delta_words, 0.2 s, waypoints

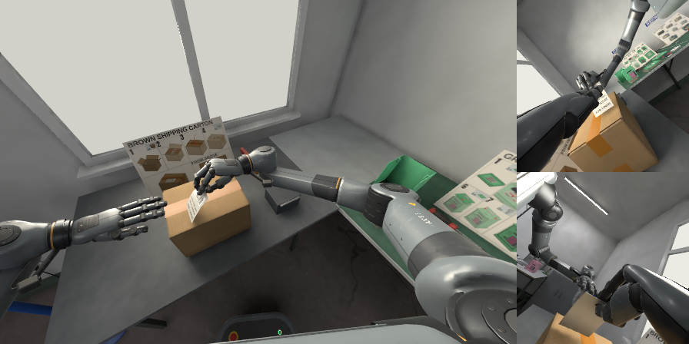R -167 409 320, -71 61 -36, -59 -79 -19, 0, tips 16 40 123, 24 51 125, 6 54 124, -14 42 56. L -332 470 215, 37 90 23, -76 44 -47, 28, tips 58 -103 74, 33 -142 97, 6 -153 101, -22 -144 97. Base. Head -5 46. Camera 677, 0 72 70, 100 0 0

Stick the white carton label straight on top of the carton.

R right 18 down 27 away 13 tipaway 0 open 1t502510497i499492497m500496498r500499501 L right 23 down 23 away 12 tipaway 0 close 1i500500500m500501501r500500500 B499500500 E500500
